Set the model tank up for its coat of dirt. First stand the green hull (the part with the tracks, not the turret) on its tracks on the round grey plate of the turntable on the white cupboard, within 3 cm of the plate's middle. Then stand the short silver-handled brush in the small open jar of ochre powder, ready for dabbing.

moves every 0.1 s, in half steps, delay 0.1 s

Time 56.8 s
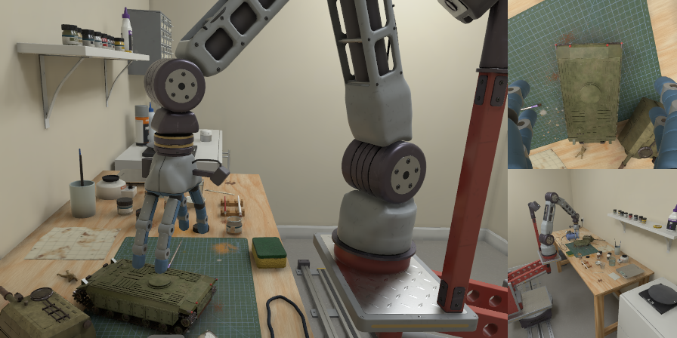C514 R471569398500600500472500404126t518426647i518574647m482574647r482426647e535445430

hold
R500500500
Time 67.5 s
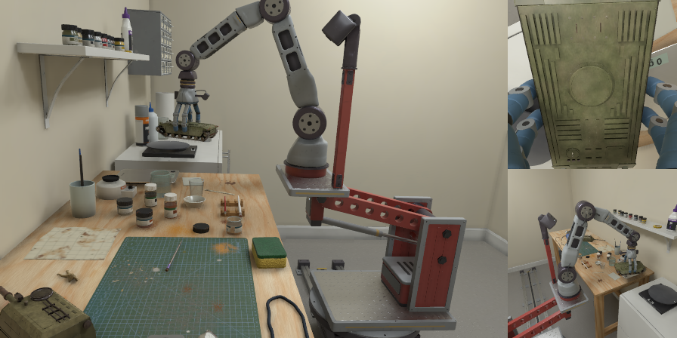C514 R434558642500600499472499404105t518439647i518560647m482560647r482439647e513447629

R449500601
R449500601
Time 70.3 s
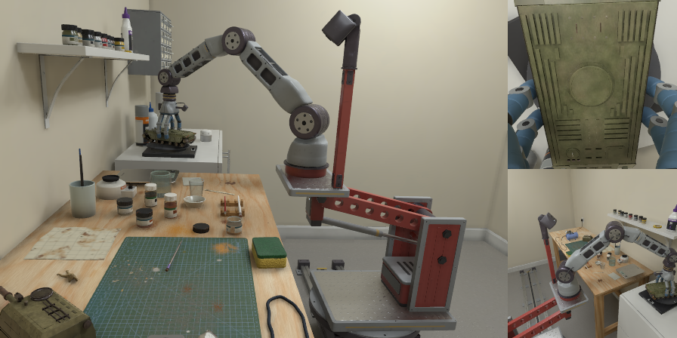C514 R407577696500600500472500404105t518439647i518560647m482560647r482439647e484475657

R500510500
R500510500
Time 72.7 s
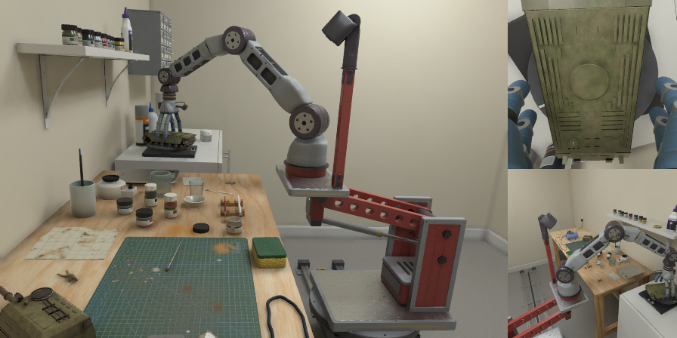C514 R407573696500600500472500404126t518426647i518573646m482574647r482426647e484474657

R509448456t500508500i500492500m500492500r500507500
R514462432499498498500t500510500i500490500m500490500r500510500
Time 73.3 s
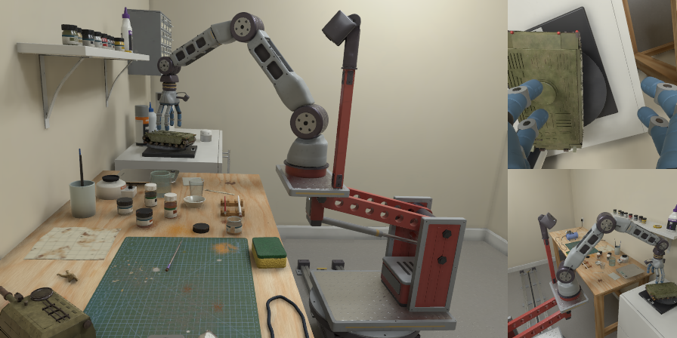C514 R412563674500600501478501403100t518441647i518557647m482559647r482441647e492463645

R524504392498474499500t500506500i500489500m500489500r500510500
R526506391498472499500t500507499i500488495m500489498r500510499
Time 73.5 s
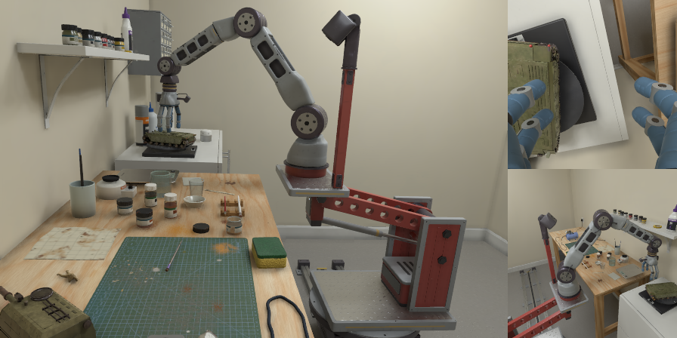C514 R414564662500600501486501401091t518444647i518551647m482552647r482447647e495459639

R524508390500474500500t500507500i500488491m500489494r500511495
R523506390500474500500t500508500i500489487m500489489r500511491
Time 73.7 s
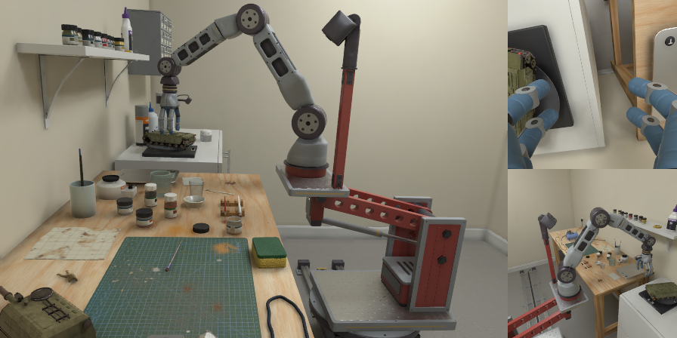C514 R417564651500600500496500400078t518449647i518543644m482545646r482453647e497456634

R523506390498472499500t500508497i500490488m500490486r500511487
R524506392498472499500t500509494i500490492m500490489r500510488
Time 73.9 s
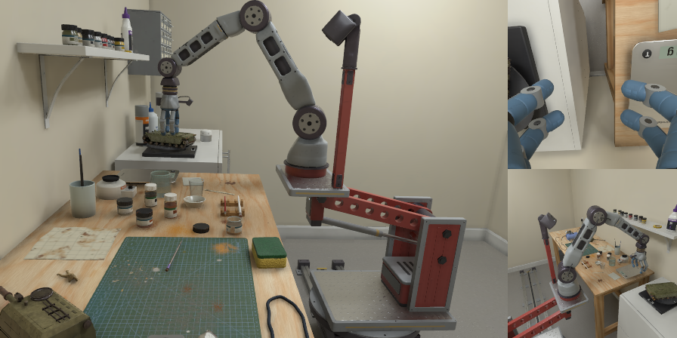C514 R420565639500600501505501400066t518453647i518535636m482537639r482462641e500454629

R524506392500474500500t500509491i500490497m500490494r500510492
R523504390500474500500t500509488i500490499m500490498r500510496
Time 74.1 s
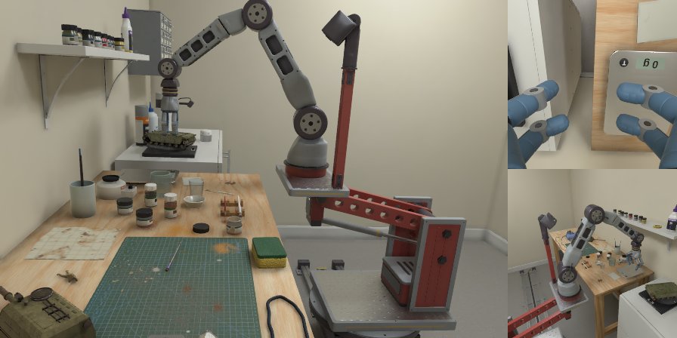C514 R423566625500600501518501402051t518461641i518528631m482530631r482469632e503452622

R523506390498472499500t500509490i500489500m500490500r500510499
R524506392498472499500t500509493i500495500m500495500r500510500
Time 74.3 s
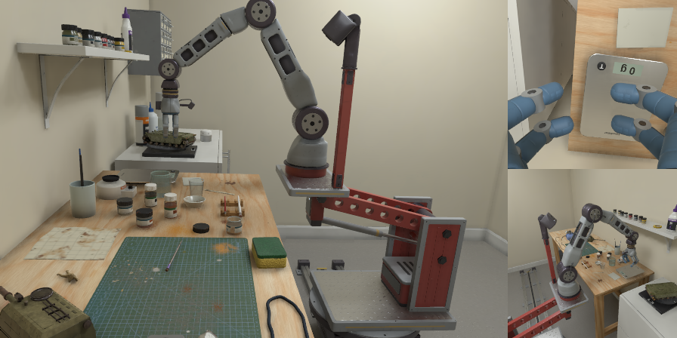C514 R425566613500600500528500404039t518467634i518522631m482524631r482475631e504452618

R524506392500472500500t500508497i500495500m500495500r500505500
R525506389500474500500t500506499m500495500r500505500
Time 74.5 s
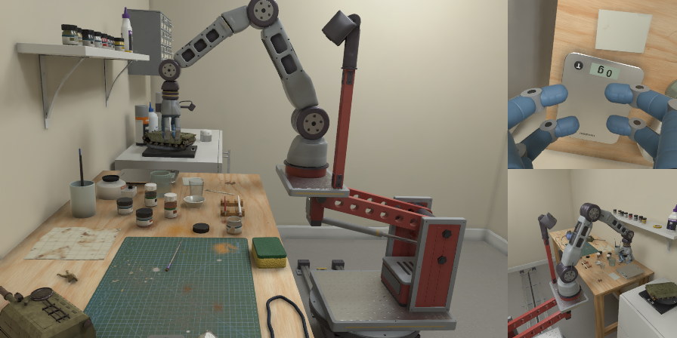C514 R428567602500600501537501407031t518472631i518519631m482521631r482480631e505451613

R523506390498474501500t500505500
R524506392498474499500t500506500
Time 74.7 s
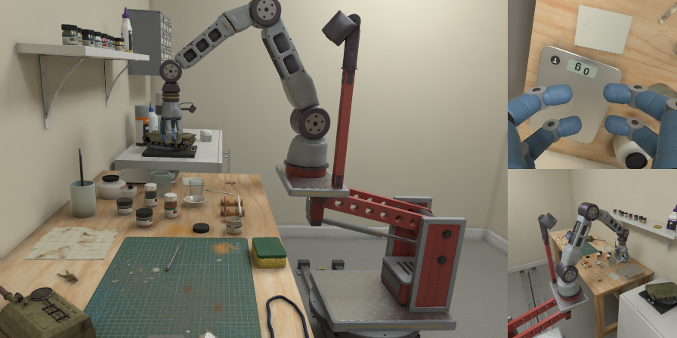C514 R431568590500600501546501411026t518476631i518518631m482518631r482482631e506451609

R524506392498472499500t500506500
R523506390500472500500t500505500
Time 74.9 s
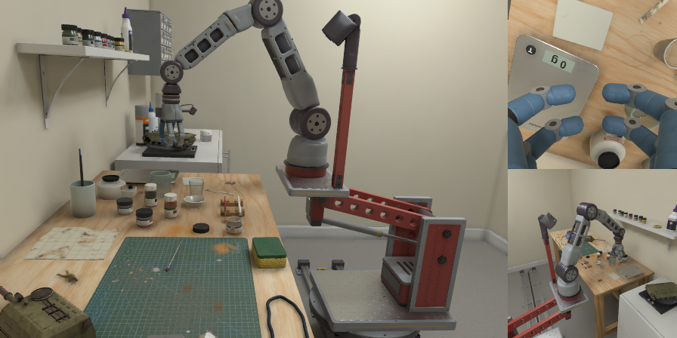C514 R433568582501600500552500415023t518478631i518517631m482517631r482483631e506451606

R524506390500472500500t500501500i500497499m500497499r500503499
R523506390498474501500i500499500m500500499r500500499
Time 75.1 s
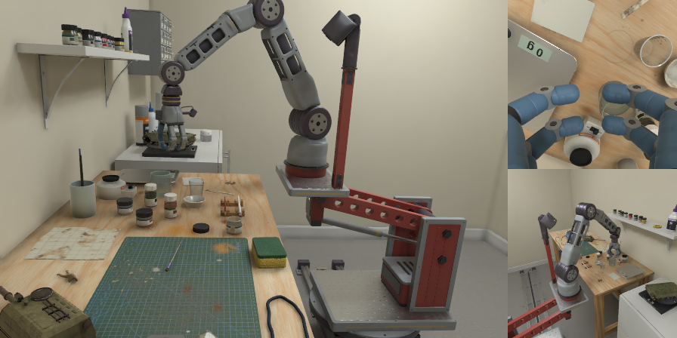C514 R435569570500600501561501421020t518481631i518517631m482517631r482483631e507452602

R524506392498474501500t500501500i500501500m500501500r500499500
R526506391498474501500t500502500i500501500m500501500r500499500
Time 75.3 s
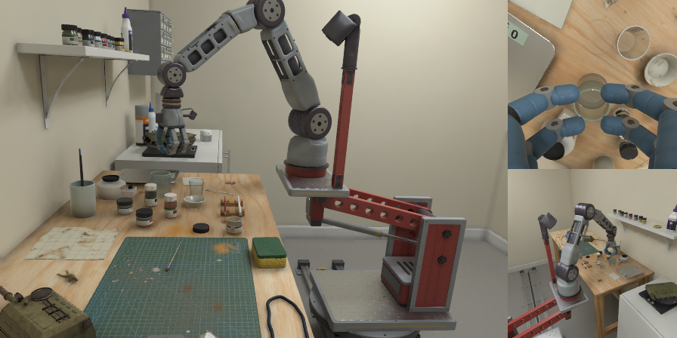C514 R438569556500600500570500428019t518481631i518516631m482516630r482484630e507454594

R526508391499472498500
R524506392499472498500
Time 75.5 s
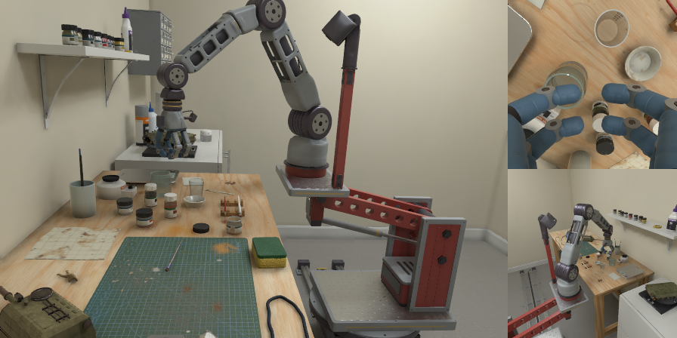C514 R440570547500600500575500434019t518482631i518517631m482517630r482483630e507455591

R523506390498472501500
R524506390498474501500
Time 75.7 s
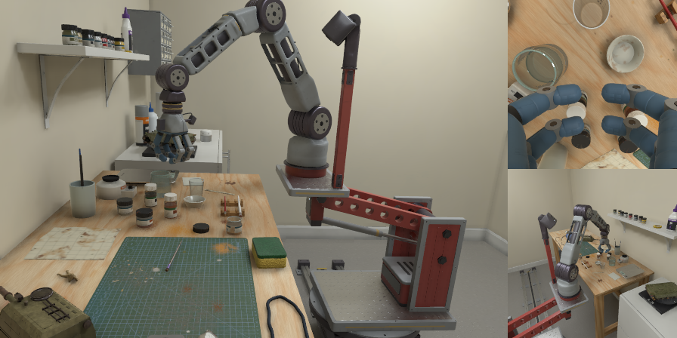C514 R443571536500600501581500442018t518483631i518517631m482517630r482483630e506457585

R524506392498474501500
R524506392500474500500
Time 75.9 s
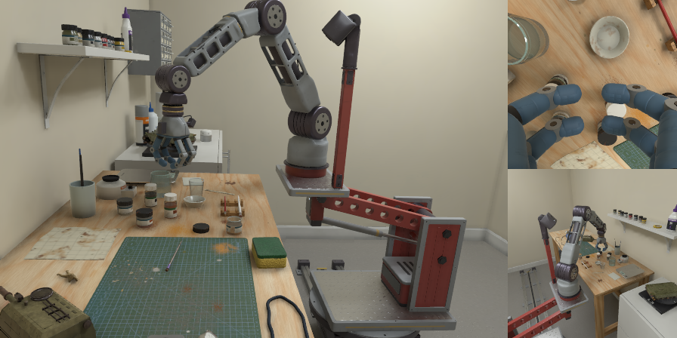C514 R446572521500600500588500452018t518483631i518517631m482517630r482483630e506461576

R524506392500472500500
R523508390498472499500
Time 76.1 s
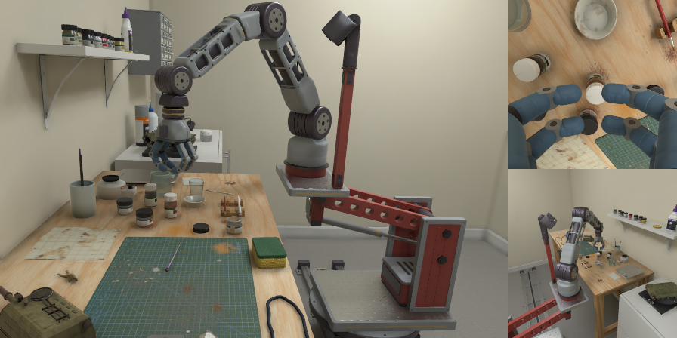C514 R448572513500600501591500459018t518483631i518517631m482517630r482483630e506463573

R524506392498474499500
R524506392500474500500
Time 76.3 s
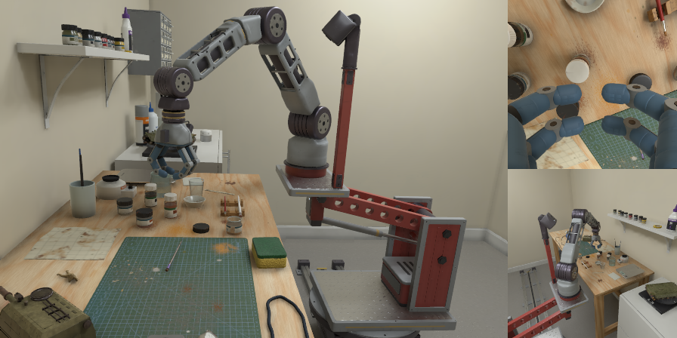C514 R451573501501600500595499468018t518483631i518517631m482517630r482483630e506467567

R523506390500472500500
R525510394498474501500
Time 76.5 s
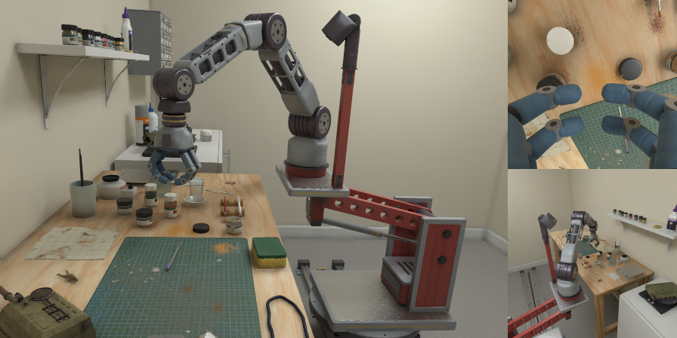C514 R454573487501600501598500480018t518483631i518517631m482517630r482483630e506475557

R522516400498478501500
R520528414498482501500
